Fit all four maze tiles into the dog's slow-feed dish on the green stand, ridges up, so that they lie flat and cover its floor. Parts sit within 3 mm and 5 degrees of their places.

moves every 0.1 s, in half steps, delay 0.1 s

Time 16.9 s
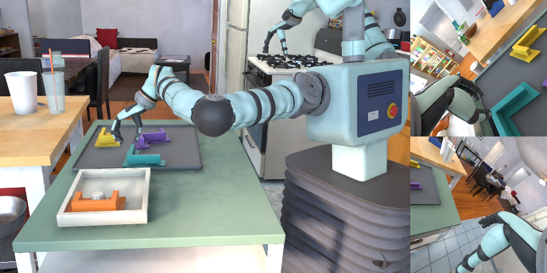C520 R563540578500600500444500583081t513490603i518589604m503590605e633496608 L446596506500600499599500511030t512482604i518440606m503439605e505559443

L504514512
L504508501
hold
hold
L502500501
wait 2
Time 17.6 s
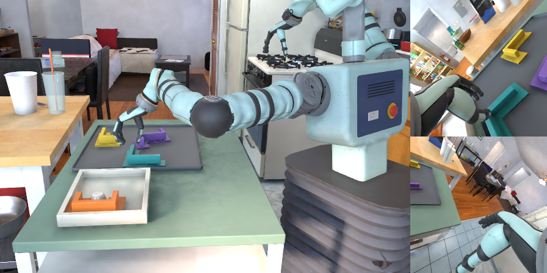C520 R563540578500600500444500583081t513490603i518589604m503590605e633496608 L446598508500600500600500508030t512482604i518440606m503439605e505560444

L503510499t500498500i500502500m500502500
L503524499t500496500i500504499m500501500
L502534501t501492499i500507499m500503500
L502538501t500496500i500504500m500505500
L503534499t500497500m500505500
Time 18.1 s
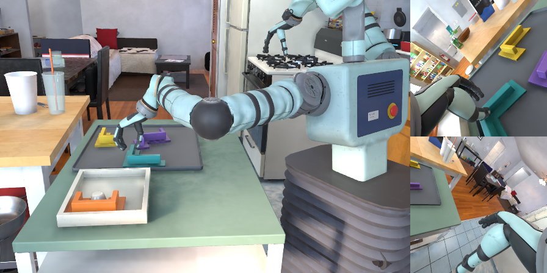C520 R563540578500600500444500583081t513490603i518589604m503590605e633496608 L446605508500600500600500508020t513476604i518445605m503442605e505562444

L503526499t500498500i500501500m500501500
L503516499t500500501m500502500
Lt500499499i500503499
Lt500501500i501500500
Lt500498500i500502500m500503500
Lt500497501i500503501m500505500
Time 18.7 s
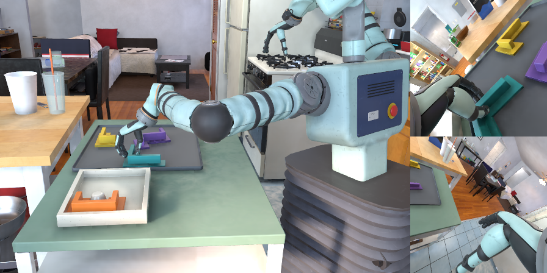C520 R563539578500600500444500583081t513490603i518589604m503590605e633496608 L446609508500600500600500508016t513475604i518447605m503446605e505563444

Li500504500m500505500
Lt500495500i500505500m500506500
Lt500499500i500506500m500501500
L504500500t500494498i500503499m500502499
Lt500489497i499505498m500503498
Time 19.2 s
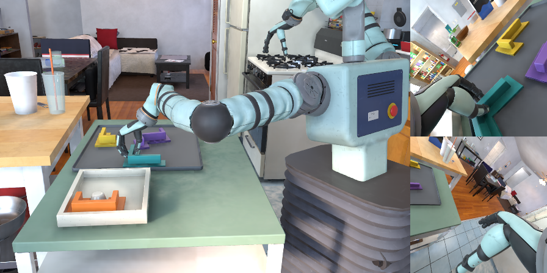C520 R563540578500600500444500583081t513490603i518589604m503590605e633496608 L446609508500600500600500508010t513474605i518451606m503450606e505563444

Lt501485495i499507497m500504498
Li499508497
L503496499i500509497m501505498
L503488499
L503472499
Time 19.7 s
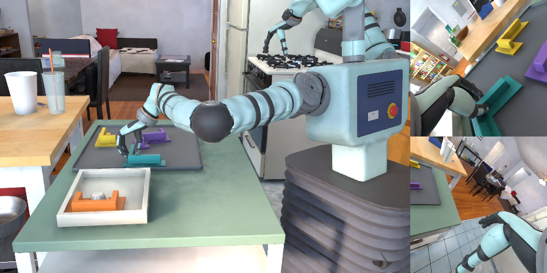C520 R563540578500600500444500583081t513490603i518589604m503590605e633496608 L446608508500600500600500508008t513472605i518451606m503450606e505563443

L502456501
L502452501
L503458499
L503474499
hold
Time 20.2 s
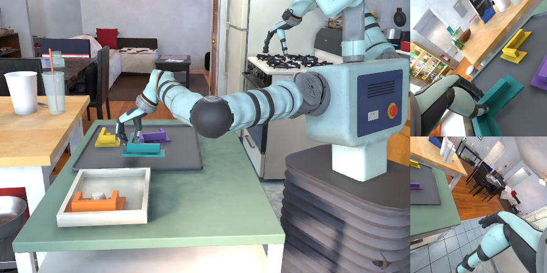C520 R563539578500600500444500583081t513490603i518589604m503590605e633496608 L446598508500600500600500508008t513472605i518451606m504450606e505560444

hold
hold
hold
hold
L500492494500508500500
L497482486500520500500
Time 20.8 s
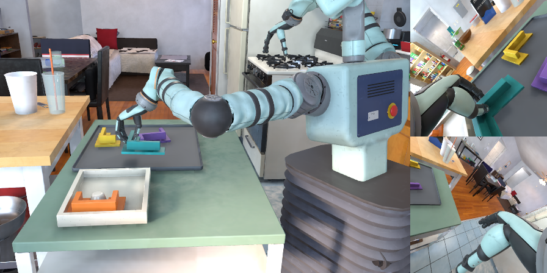C520 R563540578500600500444500583081t513490603i518589604m503590605e633496608 L445596507500600500600500503008t513472605i518451606m504450606e505561443

L492480471500536500500
L488484459500550500500
L483490449497562501500t502486496
L481496444497572501500
L479500443497574501500e512548502
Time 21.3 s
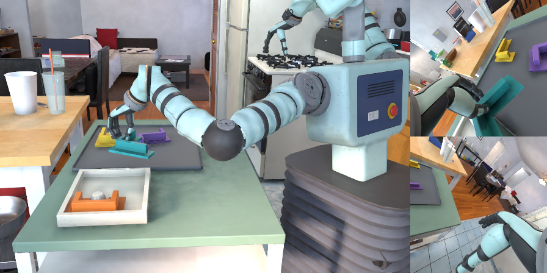C520 R563539578500600500444500583081t513490603i518589604m503590605e633496608 L441593496500600499590500456008t513472605i518451606m504451606e512574438

L479502443497574501500
L479500443497576501500
L479498443497574501500
L482500446496566500500
L485500456495558502500
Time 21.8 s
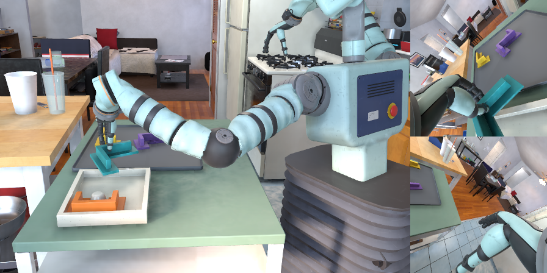C520 R563540578500600500444500583081t513490603i518589604m503590605e633496608 L435593480499600499541499409008t513472605i518451606m504451606e508576443

L487498465497546503500
L493500474497534501500
L497514484496520499500
L499528491496510499500
L501530496
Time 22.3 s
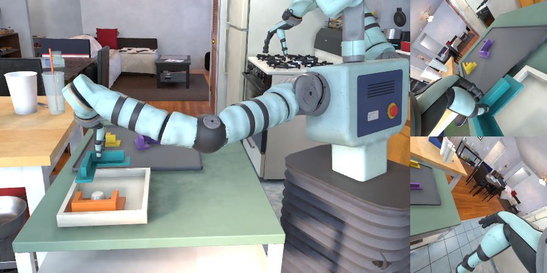C520 R563540578500600500444500583081t513490603i518589604m503590605e633496608 L432597474499600498513498401008t513472605i518451606m504451606e502572448

L503526499
L504514500499500502500
hold
hold
hold
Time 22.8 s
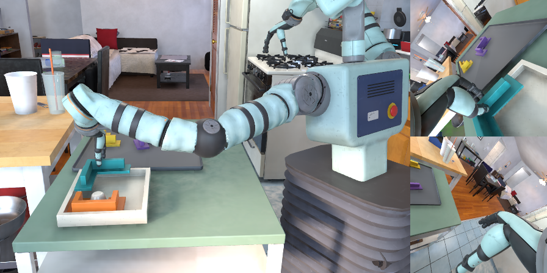C520 R563540578500600500444500583081t513490603i518589604m503590605e633496608 L432600474498600497513497401008t513472605i518451606m504451606e503574448

hold
L503500499
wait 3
L503502499497502501500
L503506499497502503500
L504510500497502503500t503486495
L504510500
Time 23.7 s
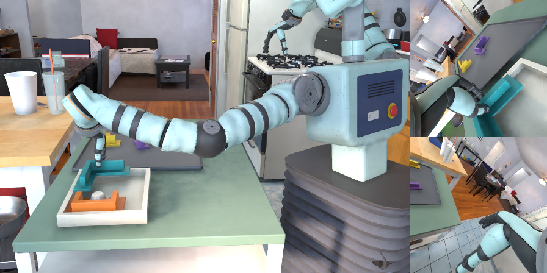C520 R563540578500600500444500583081t513490603i518589604m503590605e633496608 L432602474496600495511496401008t514472605i518451606m504451606e503575448

L503510499
L502510501
L501510503
L501510503
L504510501
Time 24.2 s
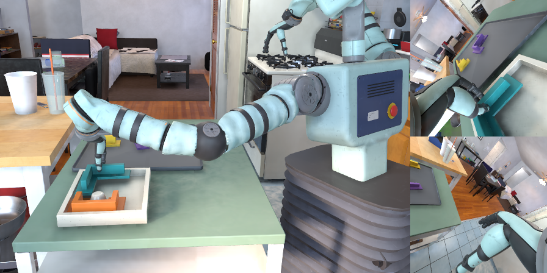C520 R563540578500600500444500583081t513490603i518589604m503590605e633496608 L432605474497600495511495401008t514472605i519451606m504451605e503576449

L504510501
L500508500
L499508502
L499506502
L503504499
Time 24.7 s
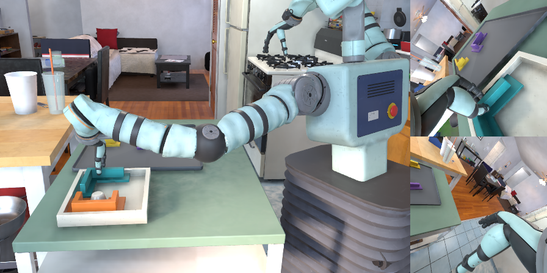C520 R563540578500600500444500583081t513490603i518589604m503590605e633496608 L431607474497600495511496401008t514472605i519451606m504451606e503578450

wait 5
Lt501486495
hold
L502500501
hold
hold
L502502501t501489497i499506498m500503499
Lt500496499i500502499m500501499
Lt500501500i500499500m500499500
Lt500501500i500498500m500498500
